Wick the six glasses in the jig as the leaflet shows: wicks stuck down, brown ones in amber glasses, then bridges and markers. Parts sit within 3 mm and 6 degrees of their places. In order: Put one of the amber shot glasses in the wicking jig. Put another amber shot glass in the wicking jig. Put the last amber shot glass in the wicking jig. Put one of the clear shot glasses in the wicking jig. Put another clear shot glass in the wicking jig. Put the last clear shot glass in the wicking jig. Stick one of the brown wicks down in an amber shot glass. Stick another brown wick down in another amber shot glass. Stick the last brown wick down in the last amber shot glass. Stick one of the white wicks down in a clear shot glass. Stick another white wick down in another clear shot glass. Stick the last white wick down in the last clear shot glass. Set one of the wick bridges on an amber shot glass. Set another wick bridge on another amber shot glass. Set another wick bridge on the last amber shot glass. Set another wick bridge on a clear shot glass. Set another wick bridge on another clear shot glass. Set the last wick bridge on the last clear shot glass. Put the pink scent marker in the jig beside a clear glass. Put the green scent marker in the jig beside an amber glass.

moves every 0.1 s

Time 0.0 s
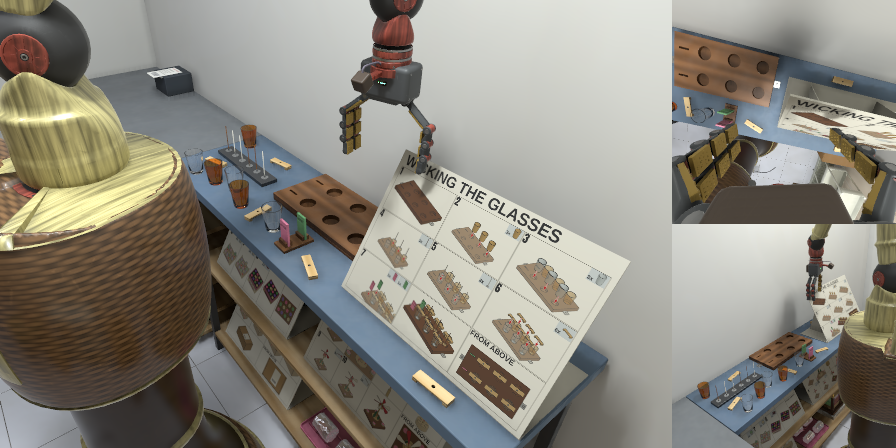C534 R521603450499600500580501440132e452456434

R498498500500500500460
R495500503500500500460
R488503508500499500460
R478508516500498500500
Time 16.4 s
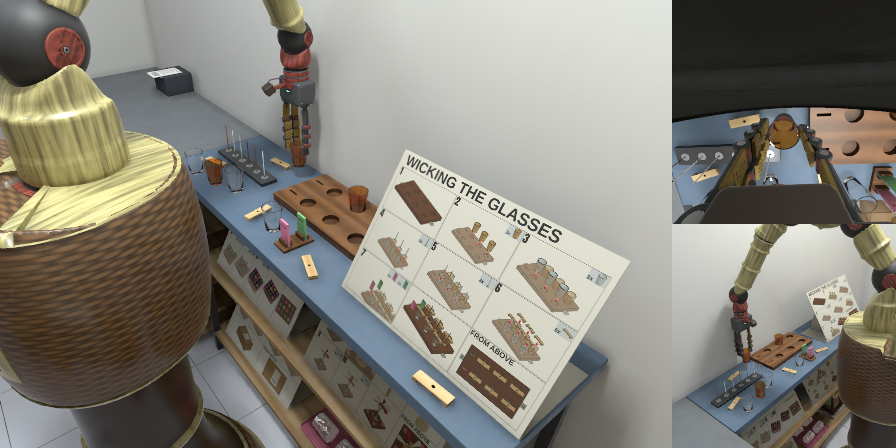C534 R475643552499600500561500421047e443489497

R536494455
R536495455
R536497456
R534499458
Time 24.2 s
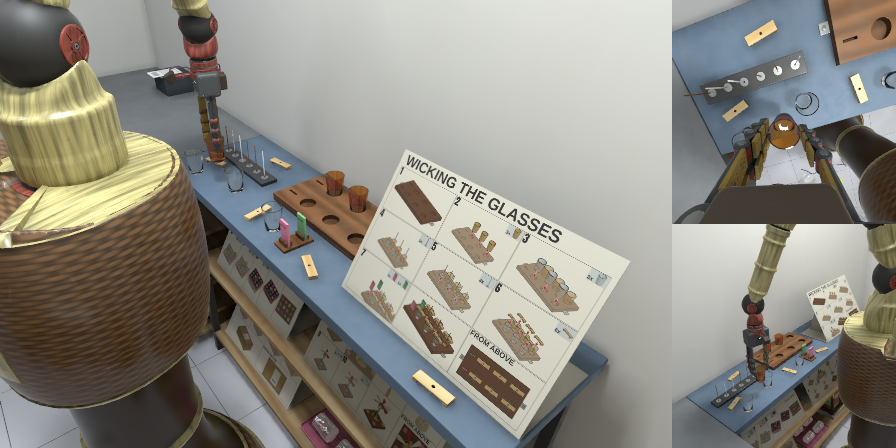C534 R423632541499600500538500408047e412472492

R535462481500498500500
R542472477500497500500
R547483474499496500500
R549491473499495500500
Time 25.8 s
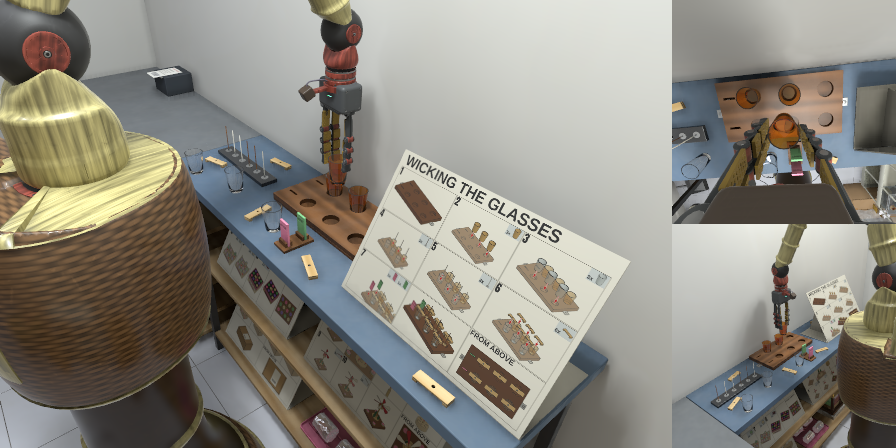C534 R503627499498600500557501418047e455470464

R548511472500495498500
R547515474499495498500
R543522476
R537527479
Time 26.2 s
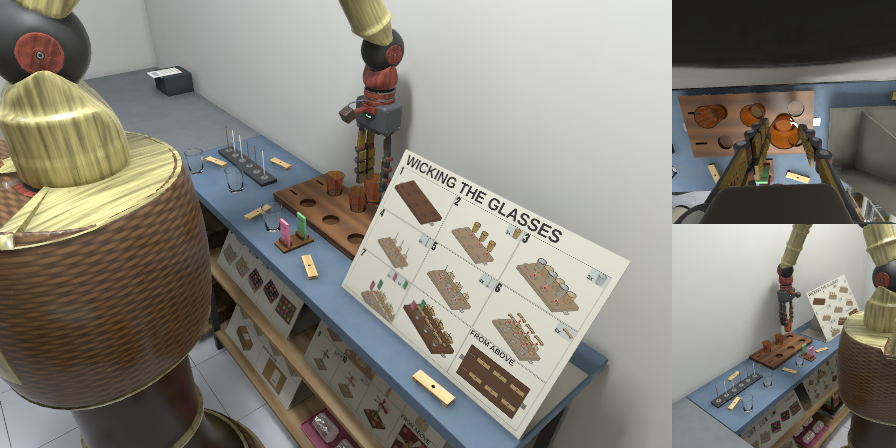C534 R521633489499600499561500421047e467479460

R524528486500500499500
R512525493
R503517497
R500509499
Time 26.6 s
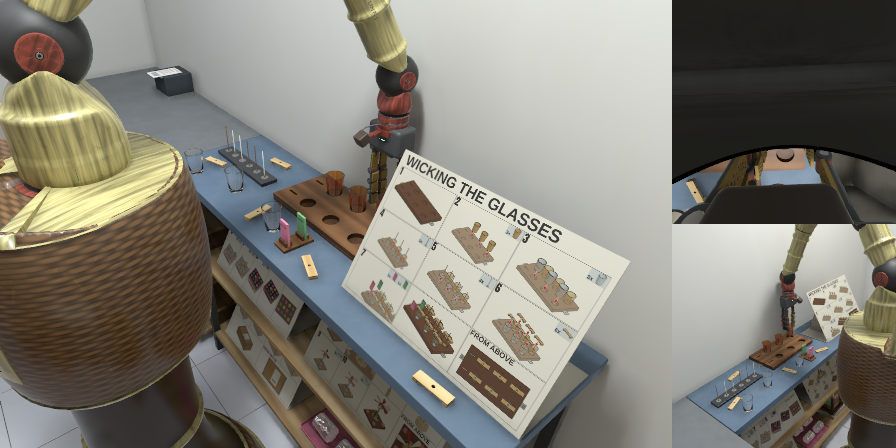C534 R528645485499600499561500421047e475488460

R499503500
hold
hold
hold
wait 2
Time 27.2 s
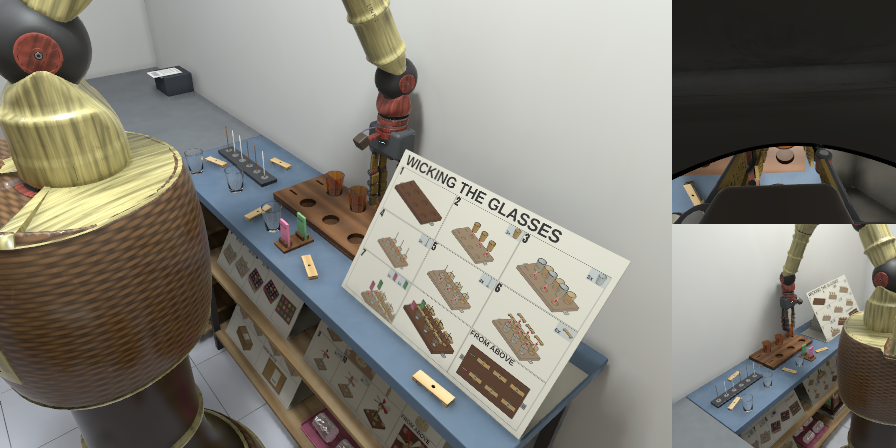C534 R528646485499600499561500421047e475488460

R498497500
hold
R498498500
hold
hold
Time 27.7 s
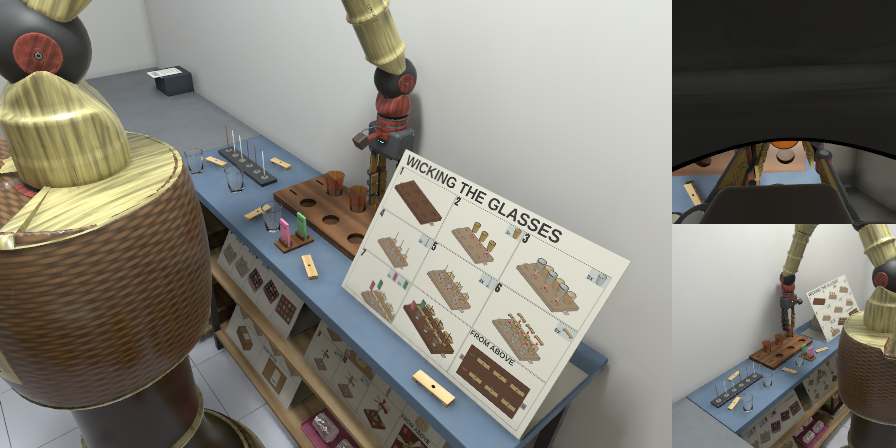C534 R528646486499600499561500421047e475488460

R498504500
R498510499
R498511499
R499507500500500500514
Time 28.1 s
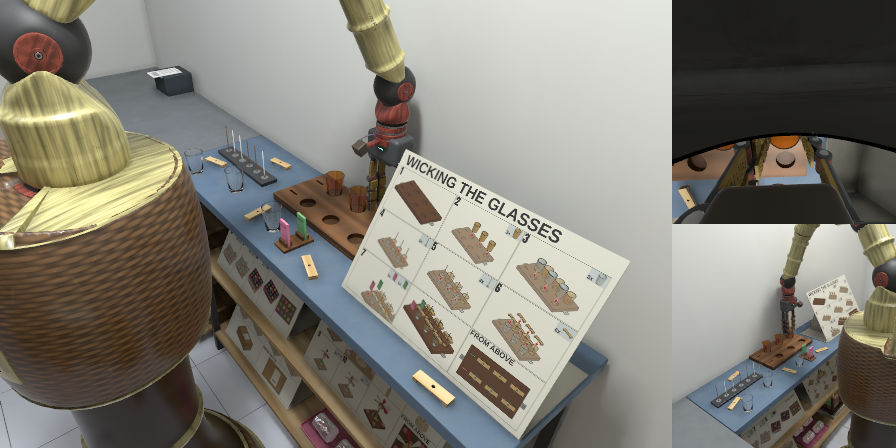C534 R527650485499600499561500421047e477491460

hold
hold
hold
hold
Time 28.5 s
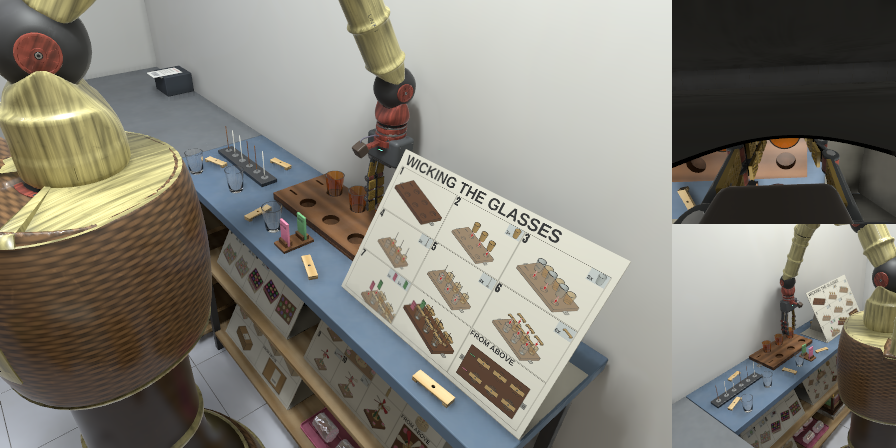C534 R527650485499600499561500421061e477492461

hold
hold
hold
R498490499
R497480500
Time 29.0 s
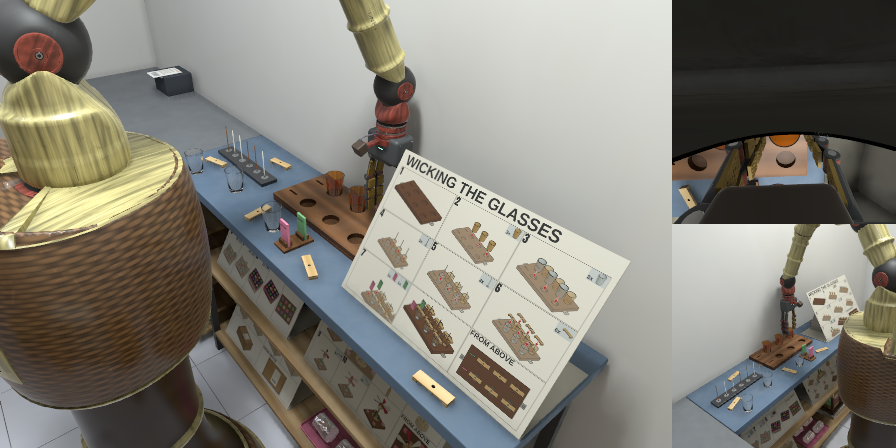C534 R527648485499600499561500421061e477491460

R493471504
R485469508500500500505
R472474516
R460483523
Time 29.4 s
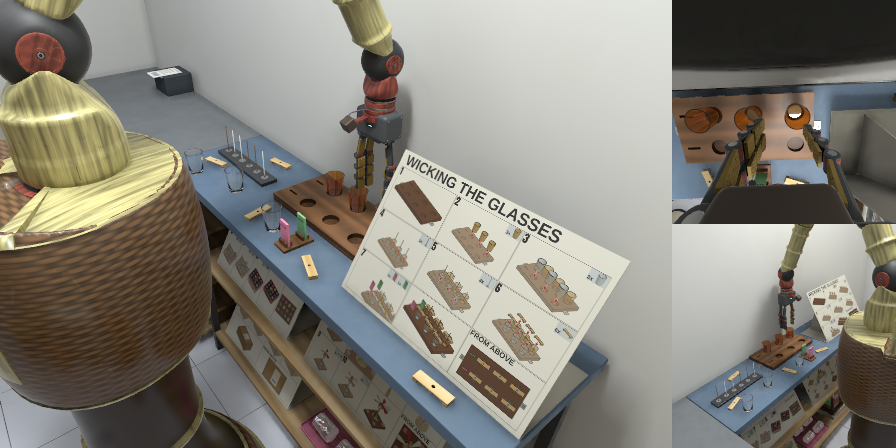C534 R519637490500600499561500421063e469481461

R453492527
R452497528
R452500527
R453500527
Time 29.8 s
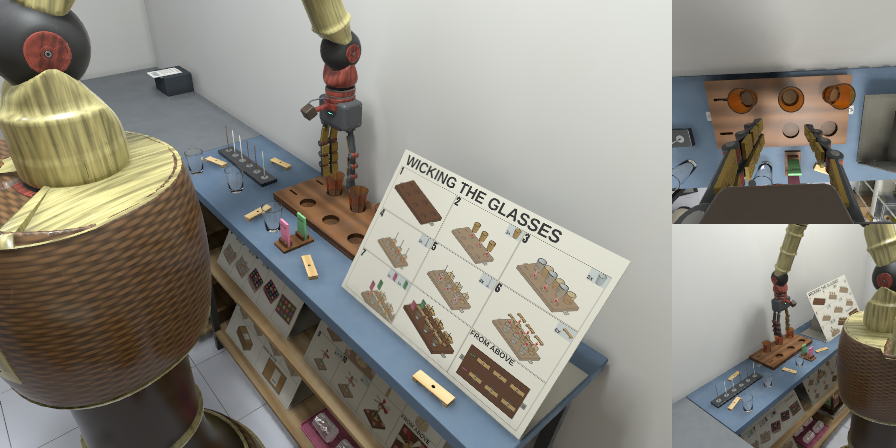C534 R502636501500600499561499421066e458477468

R452500527
R452501527
R453500527
R452501527
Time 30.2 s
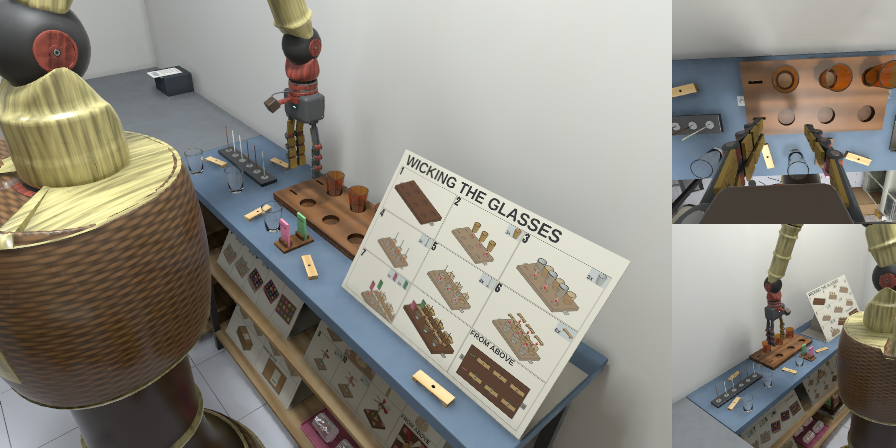C534 R479637513500600499561499421066e448475476

R452501527501500501500
R453501527
R453500527
R453500528
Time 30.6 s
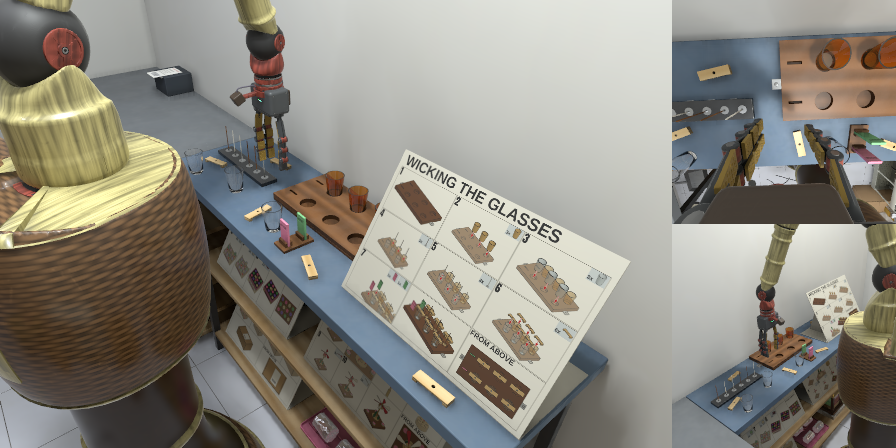C534 R462638524500600499561499421066e436475484

R453500528
R453500527
R453500527
R454500527
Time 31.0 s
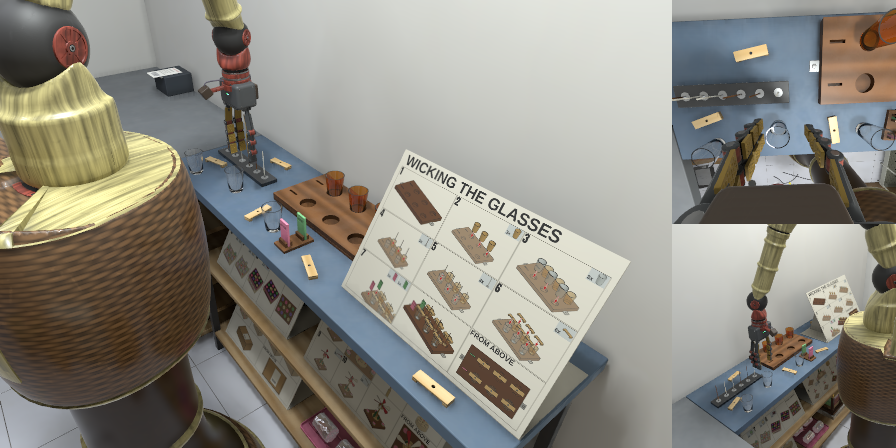C534 R442639535500600499561499421066e424476491

R454500527
R453500527
R453500527
R453501527501500502500
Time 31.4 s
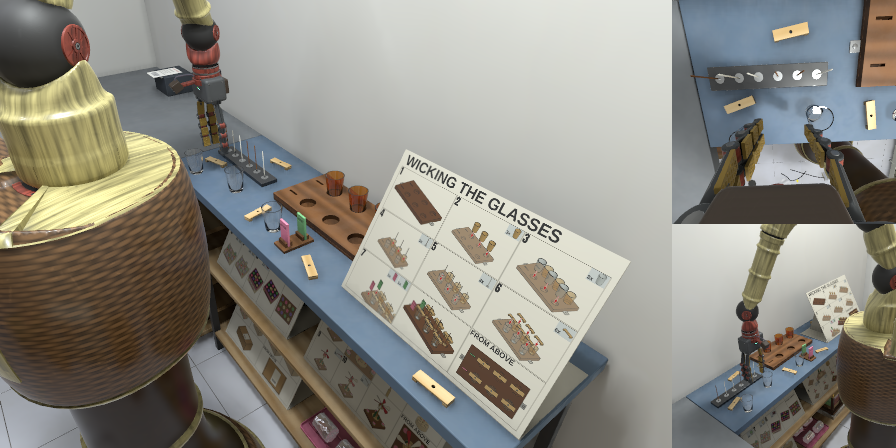C534 R419640548501600499561499421066e412478497

R455503526
R458504525
R467507519
R477509513
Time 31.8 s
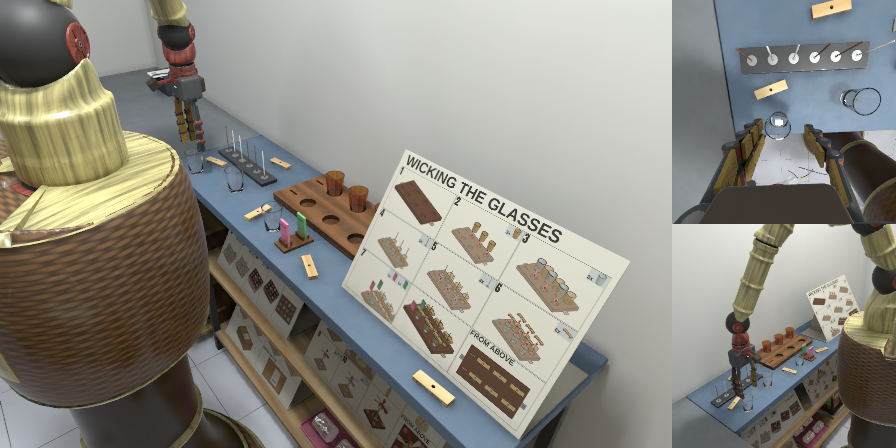C534 R403643558500600499561499421066e402482503

R489508506
R497505502
R501502499
hold
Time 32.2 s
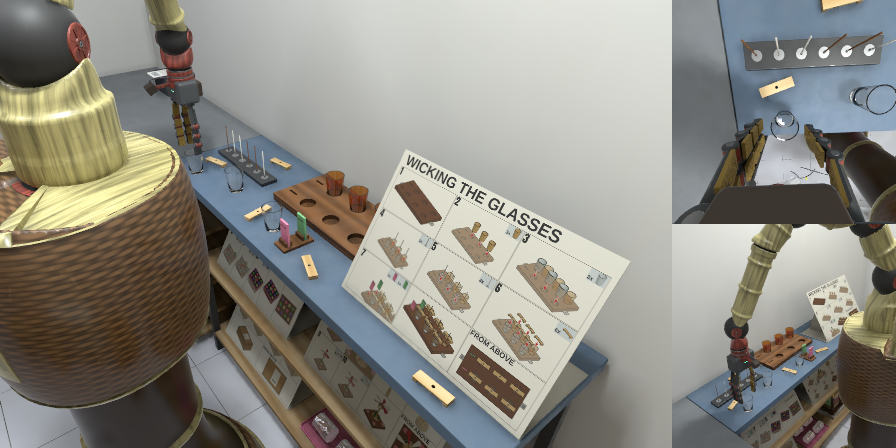C534 R401645559499600499561500421066e400485505

hold
hold
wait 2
R501498498
R502498498
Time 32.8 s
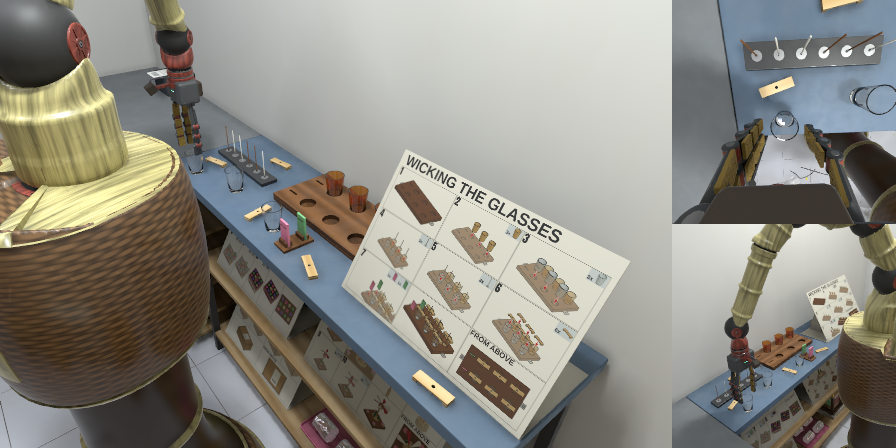C534 R402645559499600499561500421066e401485505

hold
hold
hold
R500504498
R500510498
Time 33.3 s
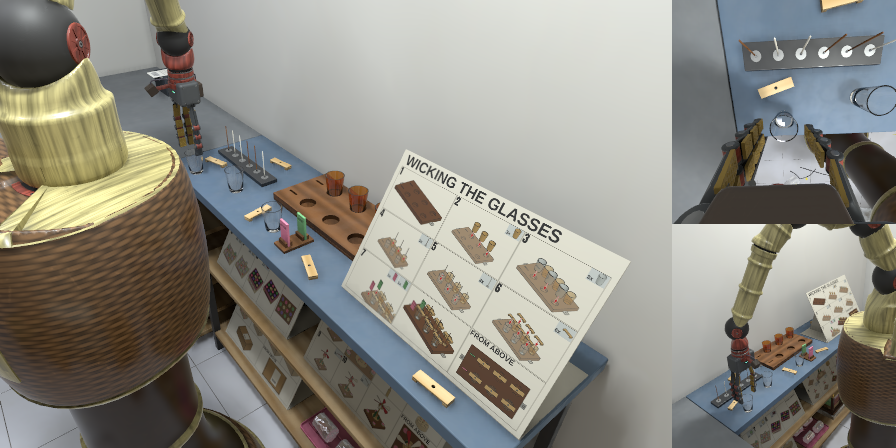C534 R402647559499600499561500421066e401486505

R500514498
R500512499
R500508499
R500504499
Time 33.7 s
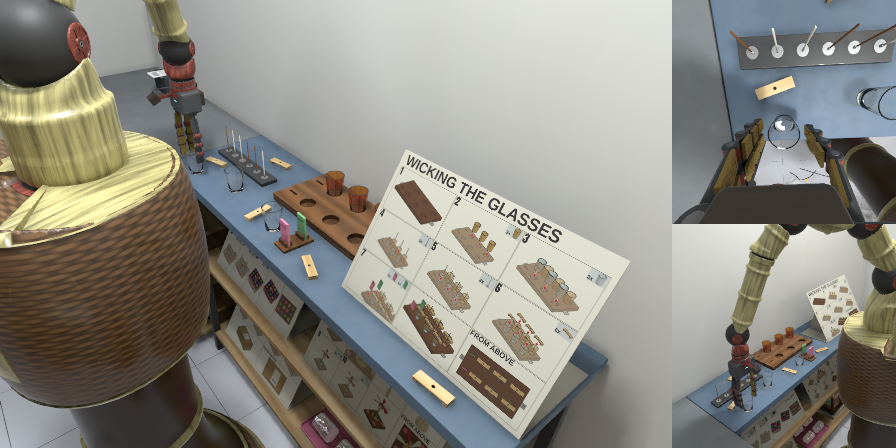C534 R402652559499600499561500421066e401490508

hold
hold
R500498499500500499479
hold
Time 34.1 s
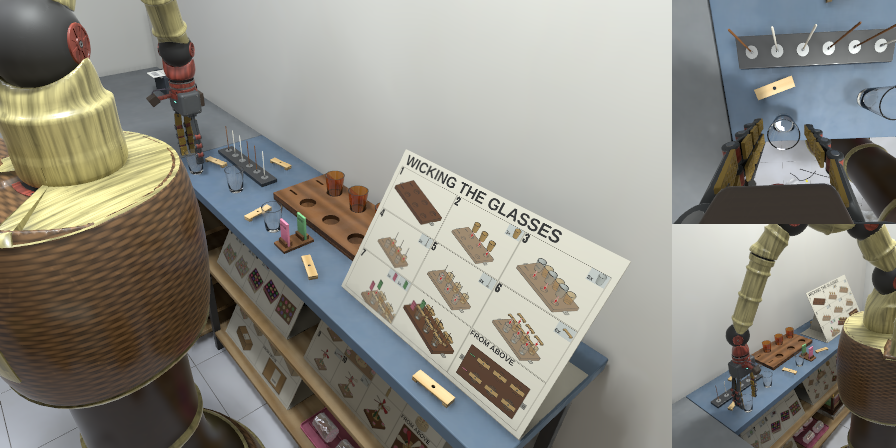C534 R402652559500600499561499421066e401490508

hold
hold
hold
hold
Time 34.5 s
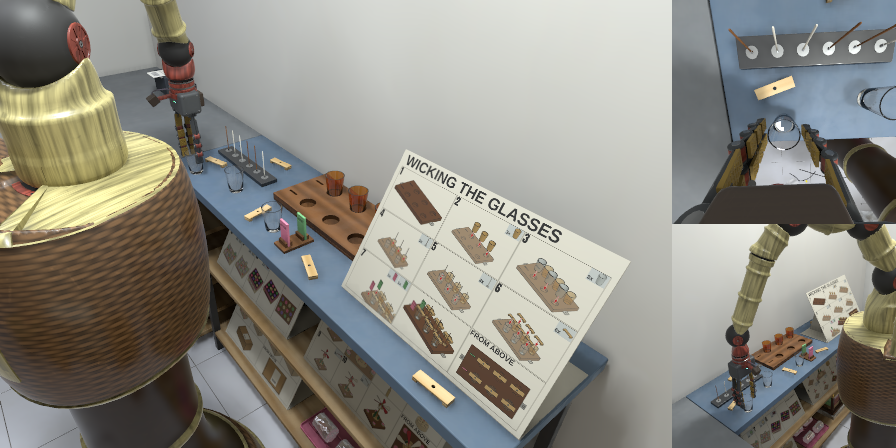C534 R402652559500600499561499421052e400490508

hold
hold
R501497498
R501490498500500500497
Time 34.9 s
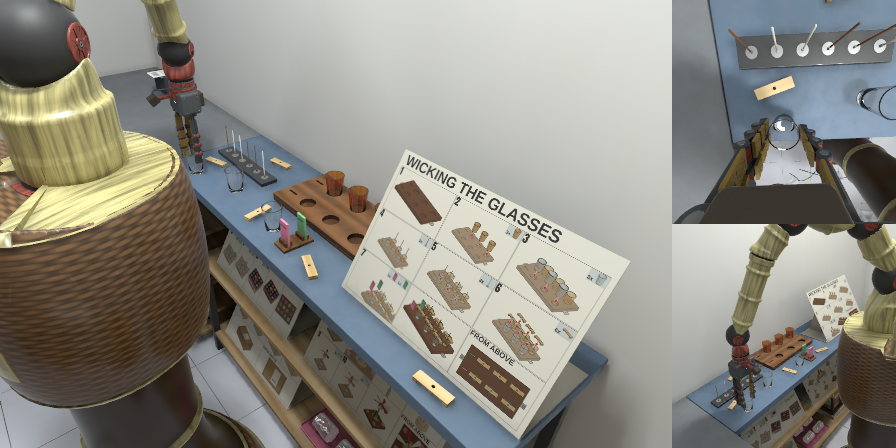C534 R402652559500600499561499421047e400490508

R503480497
R509469494
R517463488
R528465482
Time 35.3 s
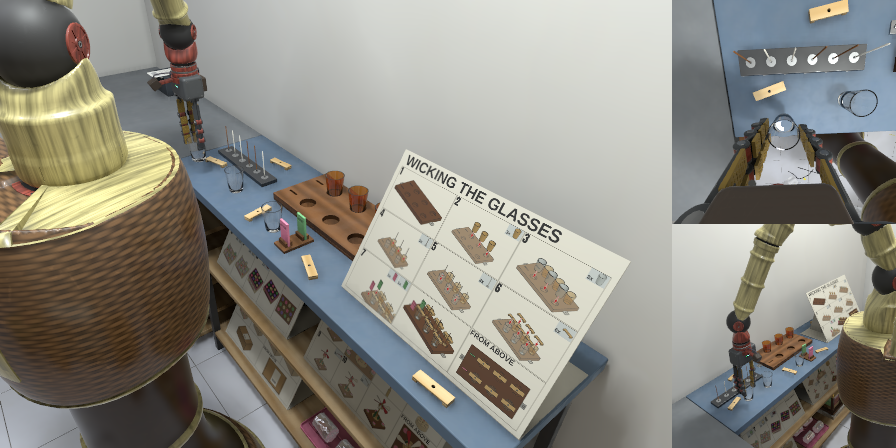C534 R407639556500600500561500421047e403481502

R537473476
R543484472
R545491472
R546496471
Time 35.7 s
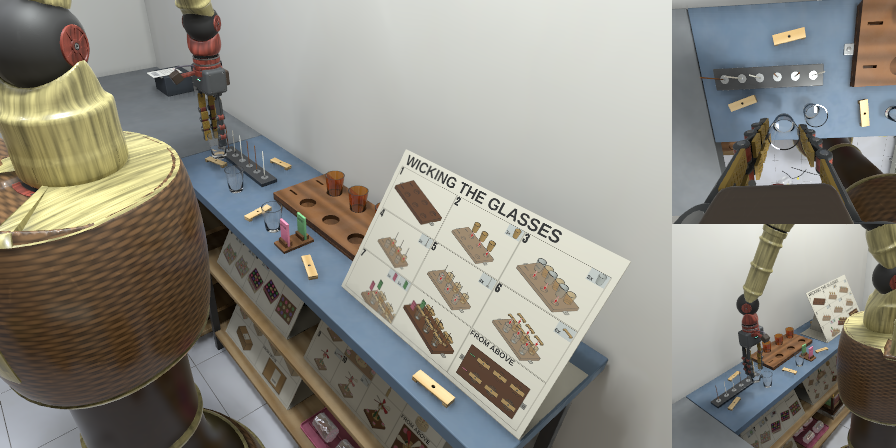C534 R425634545499600499561500421047e412474494

R546497471
R546498471
R546499471
R546499471
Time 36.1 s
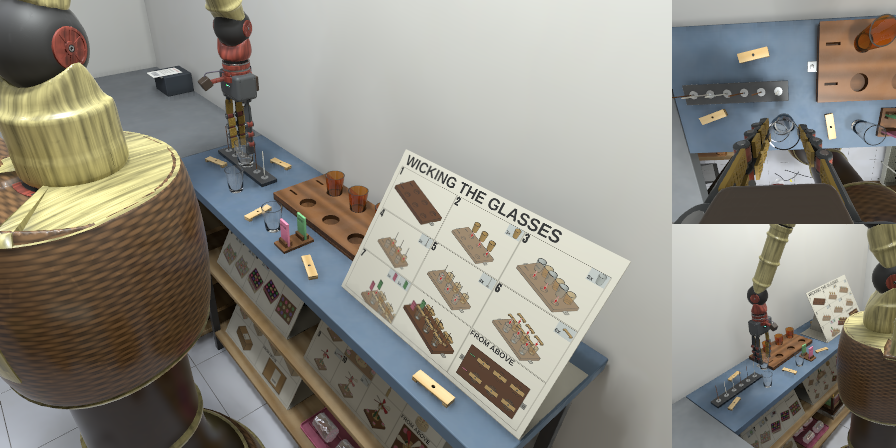C534 R444633533499600499561500421047e424472487

R546499471
R546499470500500499500
R546500470
R546502471
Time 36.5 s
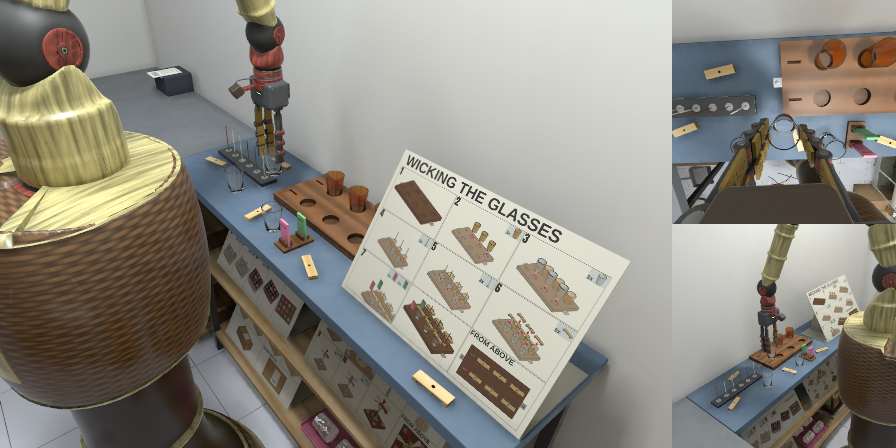C534 R461633523499600500561501421047e435471481

R546506472
R543512474
R537517477
R526520484
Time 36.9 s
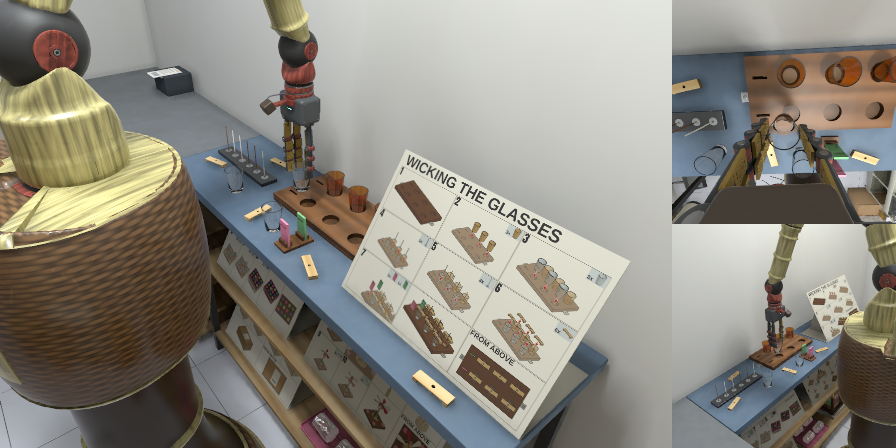C534 R480640512498600500561501421047e447476476

R514520490
R505515496
R500508499
hold
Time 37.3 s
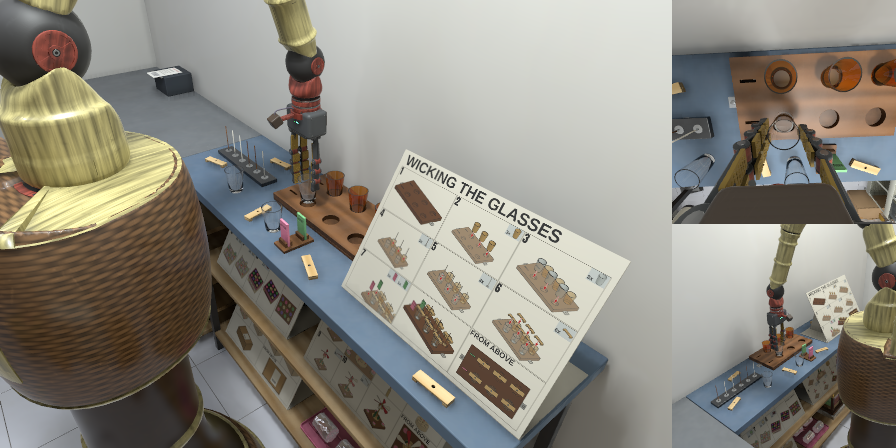C534 R483646510499600500561500421047e452481478

R499499499
hold
R500499499
hold
hold
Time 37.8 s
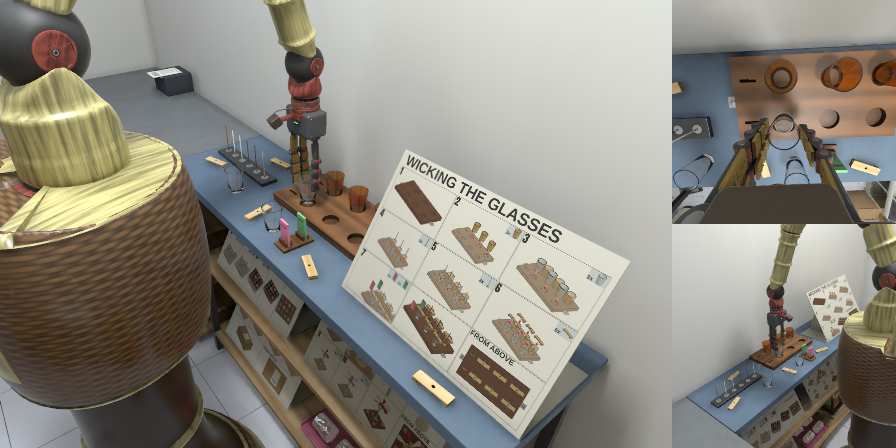C534 R482646510499600500561500421047e452481478

R499504499
R499510499
R499511499
R500508499500500500514
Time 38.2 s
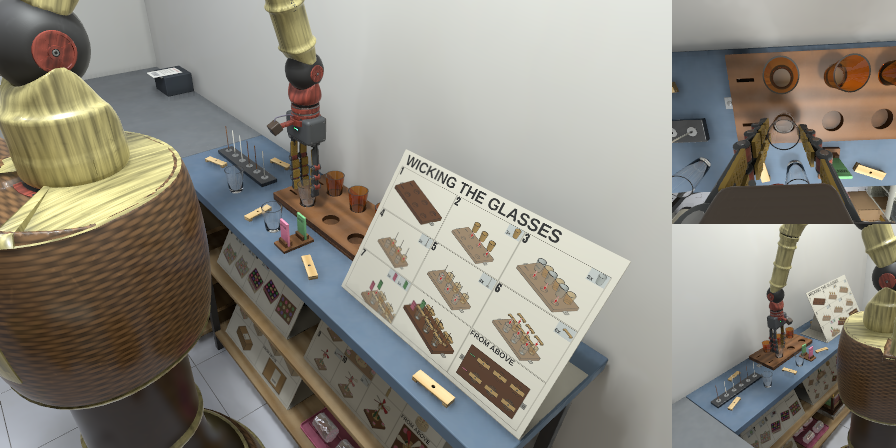C534 R482649510499600499561500421047e453484479

R500503499
hold
hold
hold
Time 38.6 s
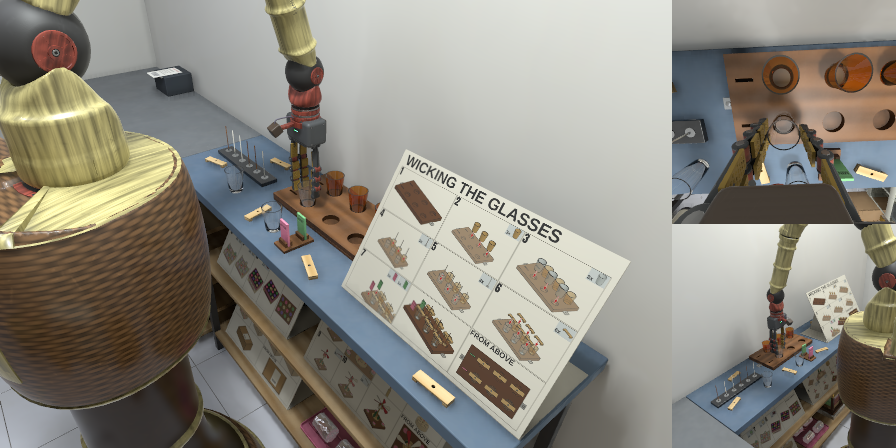C534 R482650510499600499561500421052e453485480

hold
hold
hold
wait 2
R500489499
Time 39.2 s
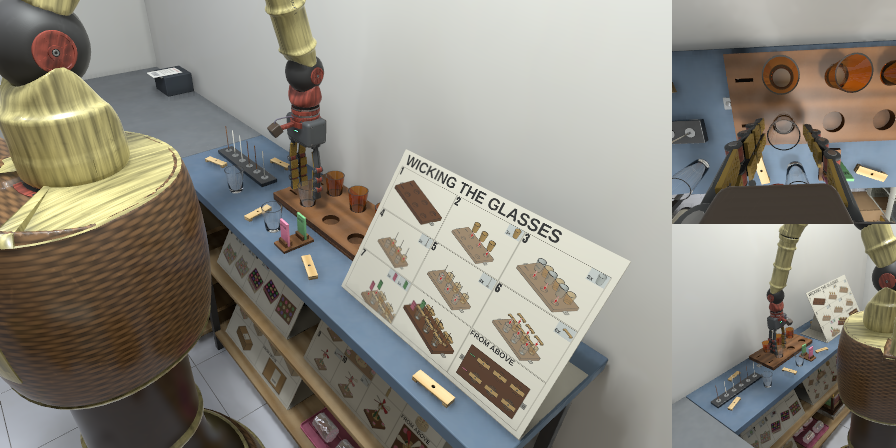C534 R482650510499600499561500421061e453485480

R499480500
R493471502
R484469505500500500504
R471475513
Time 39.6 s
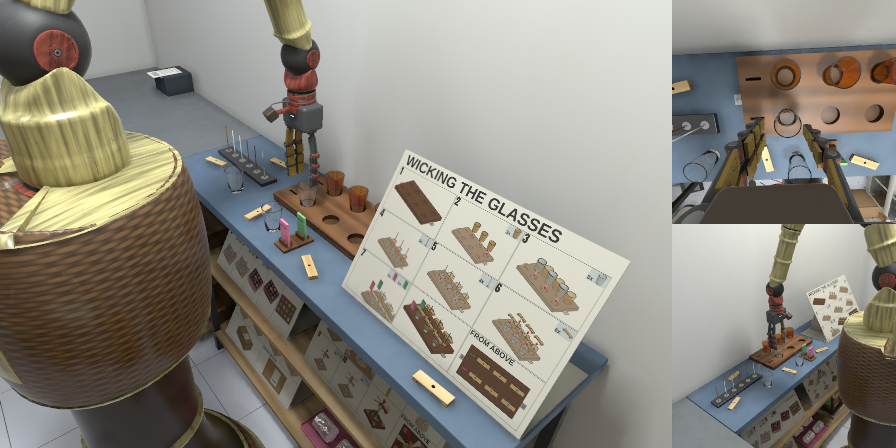C534 R480640511500600500561500421061e448477477

R459486520
R452497523
R450502524
R449504523
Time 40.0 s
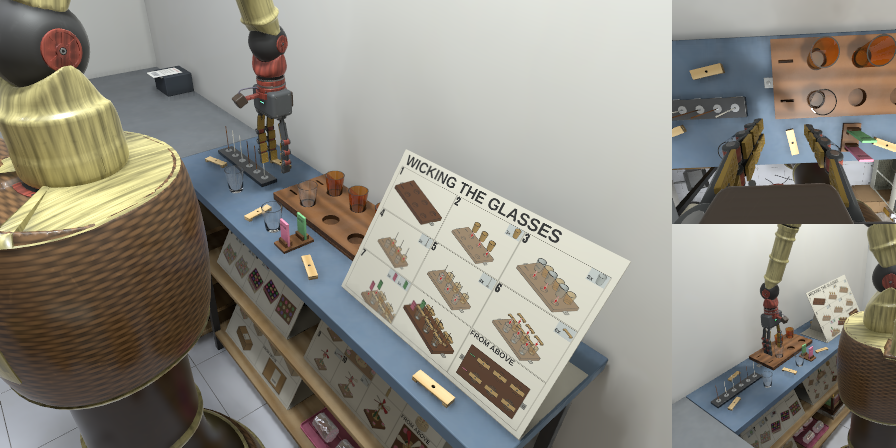C534 R461638521500600499561499421065e436474482

R450503523
R451504522
R454507521
R464510516
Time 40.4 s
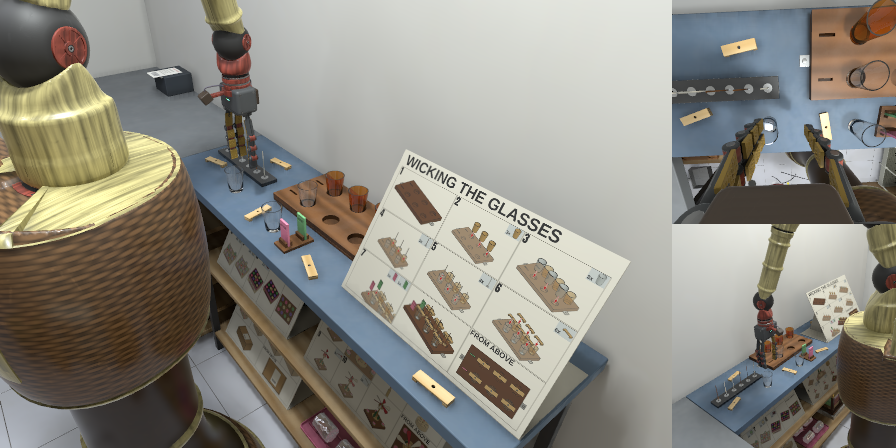C534 R443640529501600499561499421065e424475490

R476512511
R488511505
R496507501
R500503498501500501500
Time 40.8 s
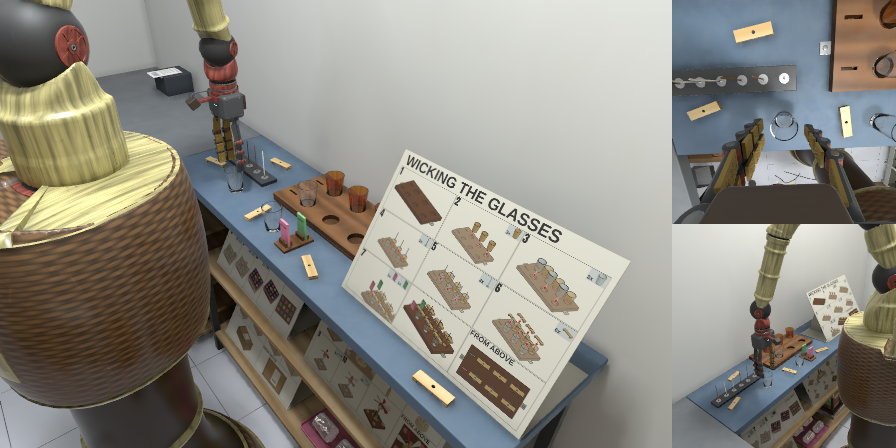C534 R434645534500600499561499421065e421479494

hold
hold
hold
R500504499
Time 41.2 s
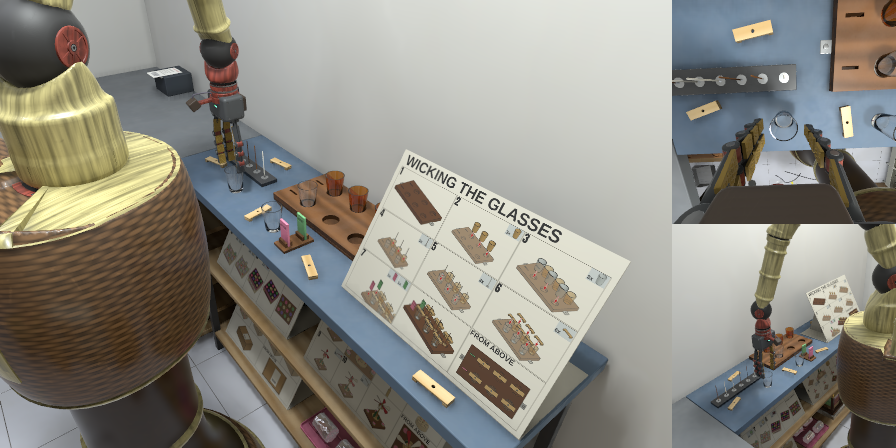C534 R434645533500600499561500421065e421479494

R500510499
R500513499
R500512499
R500508498
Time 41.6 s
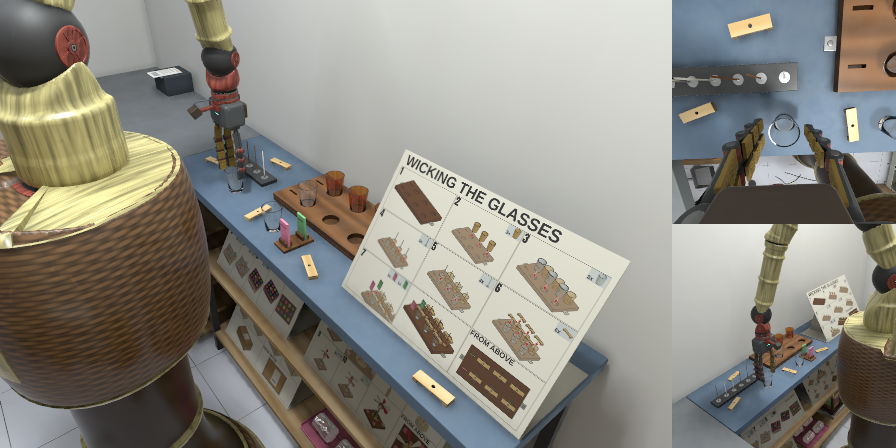C534 R434651534499600499561500421065e422484497

R500504498
hold
hold
R500498499500500500479
hold
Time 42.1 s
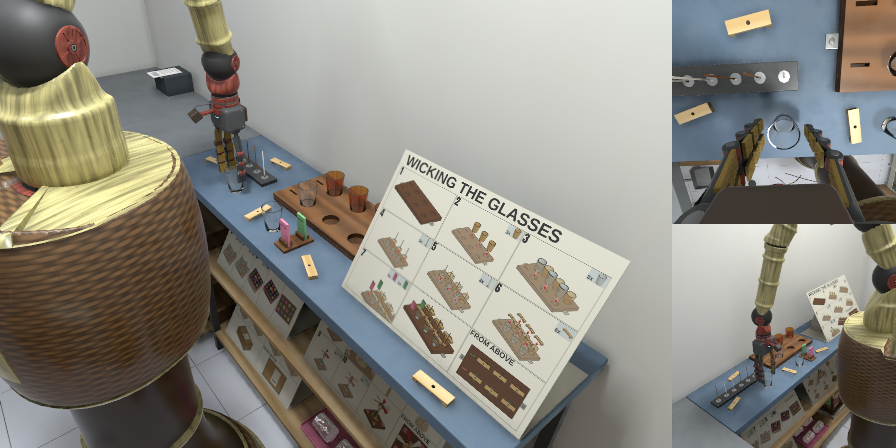C534 R434652533499600499561500421065e422485497

hold
hold
hold
hold
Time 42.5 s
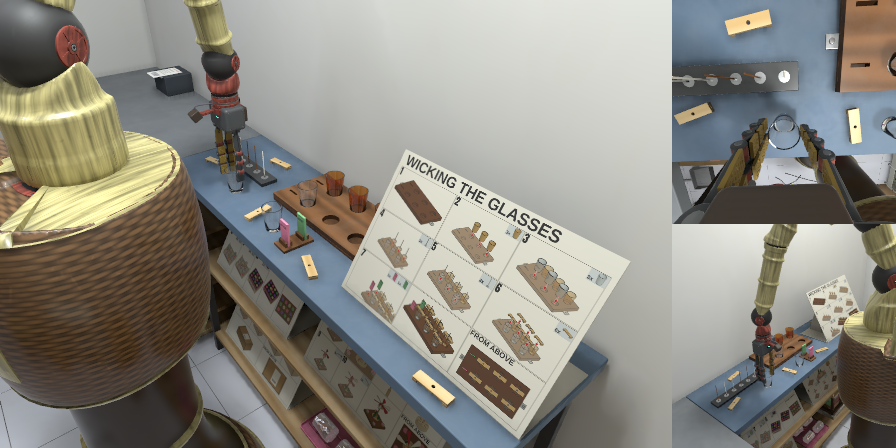C534 R434652534499600499561500421052e422485497

hold
hold
R501497499
R502490498
R505480496
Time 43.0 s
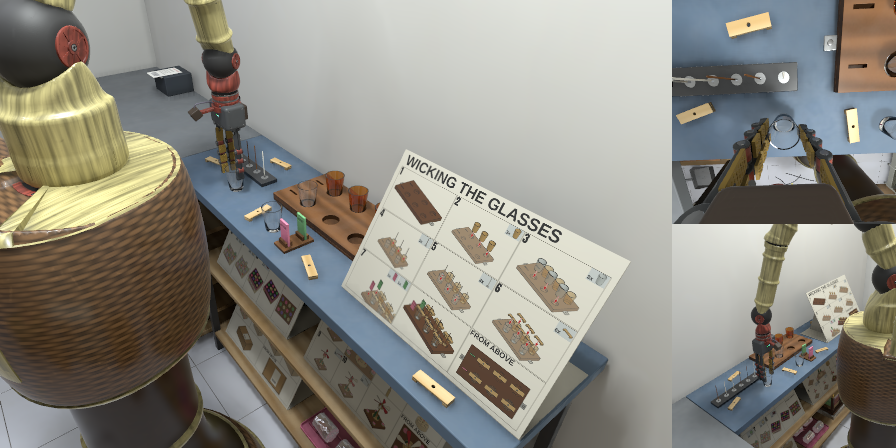C534 R434650533499600499561500421047e422484497

R514471489
R525466481
R536469474
R542475471
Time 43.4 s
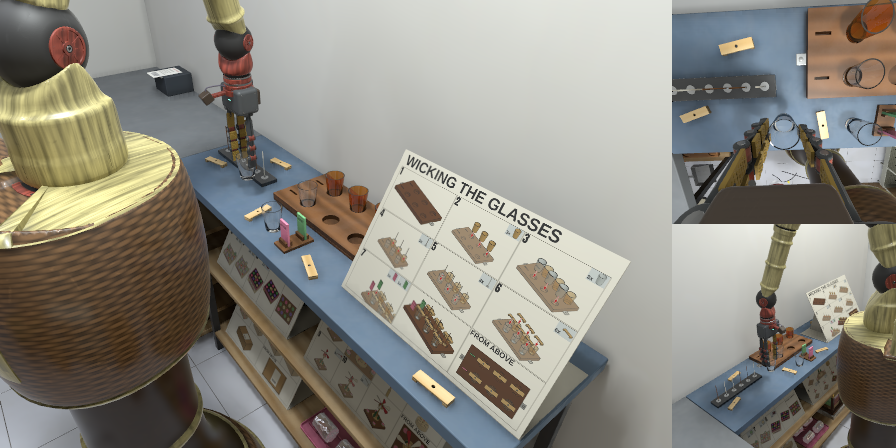C534 R443639527499600500561501421047e426474486

R544481470
R545484470
R546486468
R546488467
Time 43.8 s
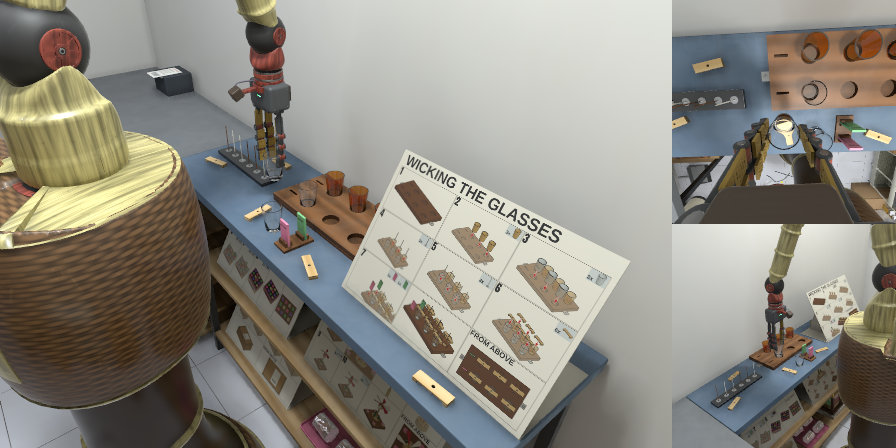C534 R462632515498600500561501421047e436469476

R546491467
R547494467
R547498468
R546505468
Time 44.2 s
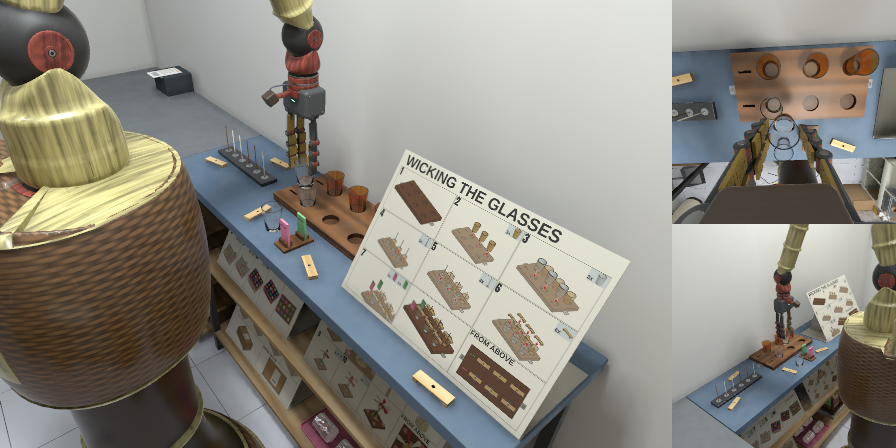C534 R482630501498600500561501421047e446468467

R541517471
R533527476
R520530485
R510527494
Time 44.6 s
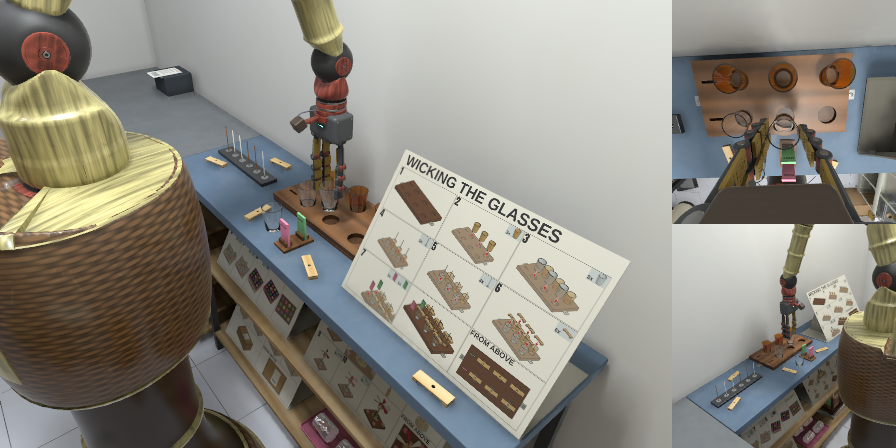C534 R497641492498600500561501421047e458476464

R502518498
R499510499
R498503500
hold
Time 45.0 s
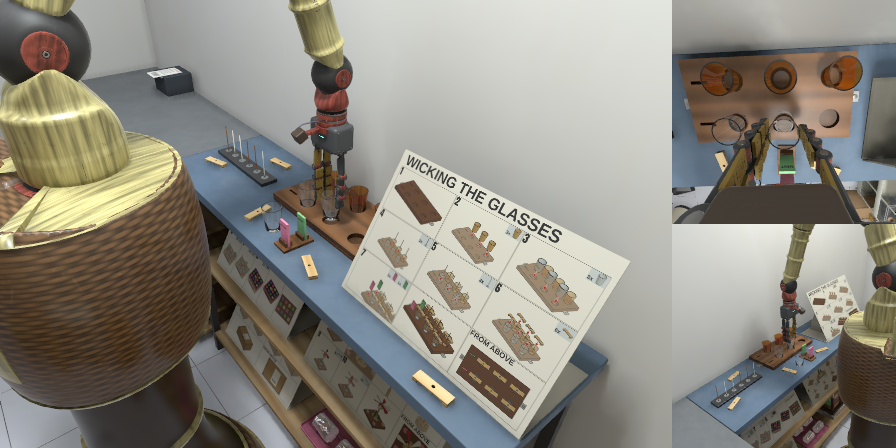C534 R497645491499600500561500421047e461481466

hold
hold
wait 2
R498498500
hold
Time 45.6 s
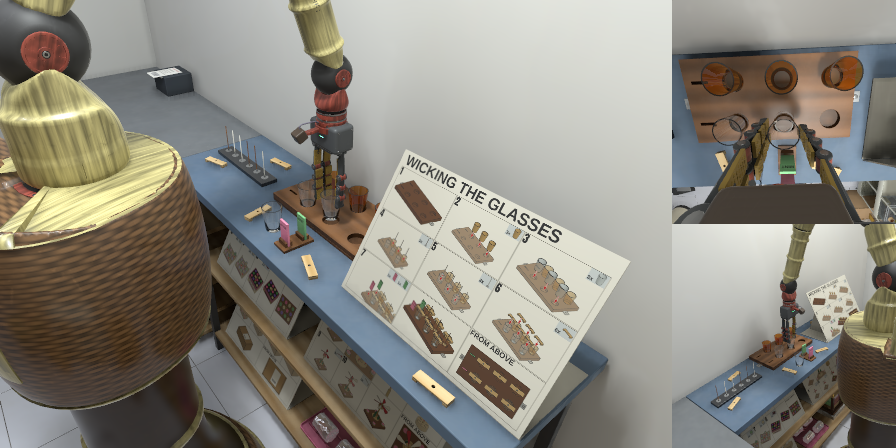C534 R496645492499600500561500421047e461481466

hold
hold
R499505499
R499511499
R499511499
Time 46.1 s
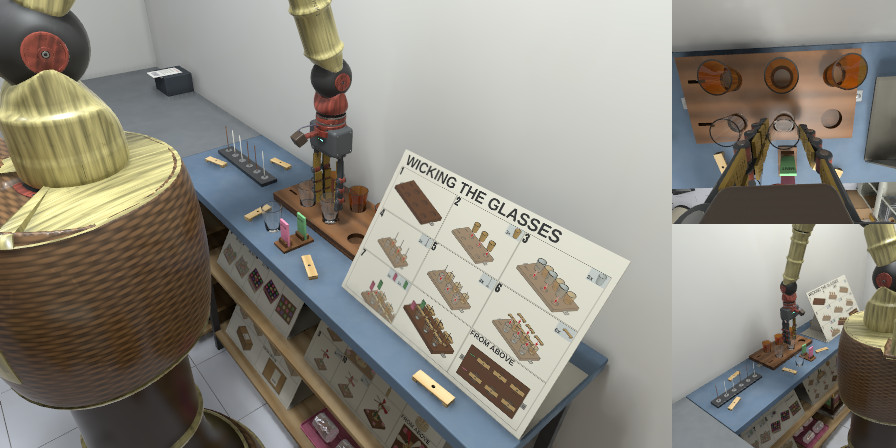C534 R496648491499600499561500421047e462483467

R500506500501500499514
R499502499
hold
R499499499
